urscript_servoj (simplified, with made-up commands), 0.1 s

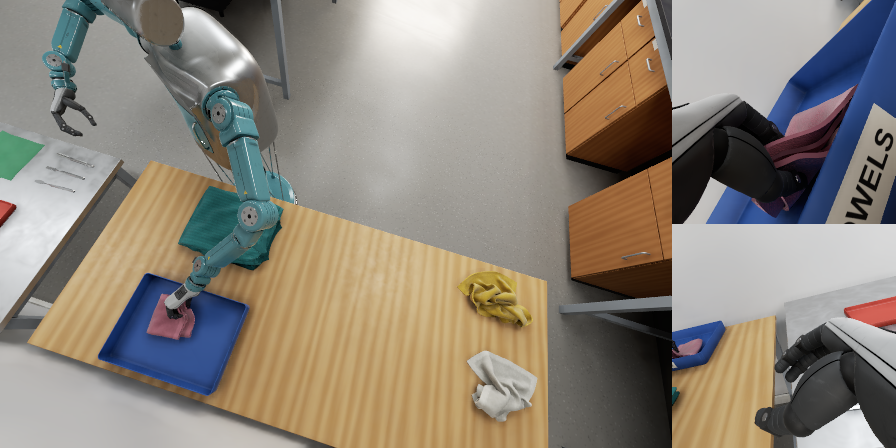R joints 97 83 -112 113 -33 25 172, 431 -240 1041, -14 81 -58, 99 17 0, 43, tips 15 18 125, 21 76 126, 4 76 125. L joints 52 63 -82 76 -27 -22 102, 579 482 842, 42 21 -88, -90 6 -42, 9, tips 16 -30 125, 21 -55 126, 4 -54 127. Torso joints 345. Base. Camera 257 849 1887, -30 -22 -93, -73 67 7
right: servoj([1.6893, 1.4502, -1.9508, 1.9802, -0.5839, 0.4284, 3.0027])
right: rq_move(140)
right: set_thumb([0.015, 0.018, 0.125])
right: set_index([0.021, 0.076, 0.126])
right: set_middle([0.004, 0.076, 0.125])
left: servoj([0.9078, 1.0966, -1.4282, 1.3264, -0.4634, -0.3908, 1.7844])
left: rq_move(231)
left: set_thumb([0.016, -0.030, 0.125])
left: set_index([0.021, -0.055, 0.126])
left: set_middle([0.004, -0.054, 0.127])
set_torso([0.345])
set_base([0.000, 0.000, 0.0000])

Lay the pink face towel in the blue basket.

right: rq_move(139)
right: set_thumb([0.015, 0.017, 0.125])
left: servoj([0.9251, 1.0997, -1.4460, 1.3306, -0.4325, -0.3901, 1.7615])
left: rq_move(255)
left: set_thumb([0.015, -0.035, 0.124])
left: set_index([0.021, -0.053, 0.125])
left: set_middle([0.004, -0.053, 0.125])
